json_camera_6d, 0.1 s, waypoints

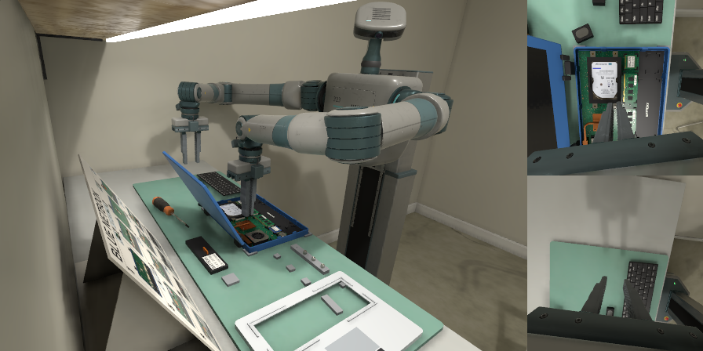R -284 -61 1182, -6 94 34, 84 -14 52, 38. L -49 110 927, -6 94 34, 74 -19 65, 8. Base. Camera 462, 6 -94 -34
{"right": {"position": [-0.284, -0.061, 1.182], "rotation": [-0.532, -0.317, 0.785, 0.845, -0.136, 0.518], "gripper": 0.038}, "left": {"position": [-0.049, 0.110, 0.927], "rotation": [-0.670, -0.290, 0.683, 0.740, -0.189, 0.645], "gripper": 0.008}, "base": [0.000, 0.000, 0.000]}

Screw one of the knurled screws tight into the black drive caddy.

{"right": {"position": [-0.284, -0.060, 1.182], "rotation": [-0.532, -0.317, 0.785, 0.845, -0.135, 0.518], "gripper": 0.038}, "left": {"position": [-0.050, 0.110, 0.927], "rotation": [-0.809, -0.243, 0.535, 0.585, -0.245, 0.773], "gripper": 0.018}, "base": [0.000, 0.000, 0.000]}
